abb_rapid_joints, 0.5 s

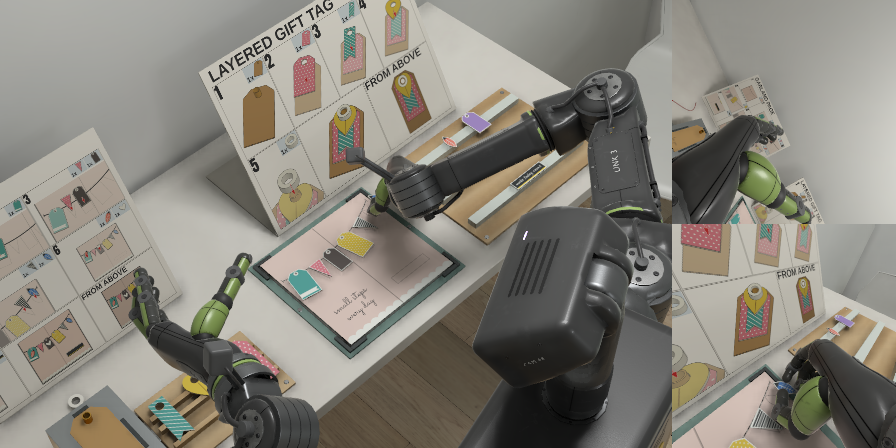R joints 94 64 -113 113 -142 80 -32, 515 -381 24, 45 10 -89, 22 -98 0, 2, tips 18 34 106, 18 58 108, 7 43 69, -10 41 62, -22 40 56. L joints 75 43 -19 138 56 -91 149, 417 130 456, 52 -85 5, -83 -48 27, 96, tips 15 12 123, 21 -106 124, 4 -106 125, -13 -107 122, -28 -104 102. Torso joints 331. Base. Camera -157 639 1389, 39 -52 -76, -84 -55 -5
T_ROB_R: MoveAbsJ [94.1,64.4,-113.2,112.8,-141.5,80.3,-32.2], vmax, fine, tool0;
T_ROB_R: g_MoveTo 2.2;
T_ROB_R: Set_thumb [17.6,33.5,106.3];
T_ROB_R: Set_index [18.4,58.2,108.1];
T_ROB_R: Set_middle [6.6,43.2,69.4];
T_ROB_R: Set_ring [-9.7,41.0,61.6];
T_ROB_R: Set_little [-21.5,40.2,55.7];
T_ROB_L: MoveAbsJ [75.0,43.3,-18.7,137.9,55.5,-91.3,148.8], vmax, fine, tool0;
T_ROB_L: g_MoveTo 96.0;
T_ROB_L: Set_thumb [15.1,12.0,123.1];
T_ROB_L: Set_index [21.1,-105.6,124.2];
T_ROB_L: Set_middle [3.9,-106.2,125.3];
T_ROB_L: Set_ring [-12.6,-106.9,121.5];
T_ROB_L: Set_little [-28.1,-104.4,102.2];
Set_torso [331.5];
Set_base [0.0,0.0,0.0];

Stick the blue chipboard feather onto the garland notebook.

T_ROB_R: MoveAbsJ [94.0,61.2,-114.6,111.6,-141.5,80.4,-29.4], vmax, fine, tool0;
T_ROB_R: g_MoveTo 0.4;
T_ROB_R: Set_thumb [17.6,34.4,105.5];
T_ROB_R: Set_index [19.2,56.3,107.2];
T_ROB_R: Set_middle [6.0,43.2,69.6];
T_ROB_R: Set_ring [-9.8,40.9,61.8];
T_ROB_R: Set_little [-20.5,40.0,55.9];
T_ROB_L: MoveAbsJ [74.8,43.4,-18.6,138.2,55.5,-91.2,148.8], vmax, fine, tool0;
Set_torso [332.5];
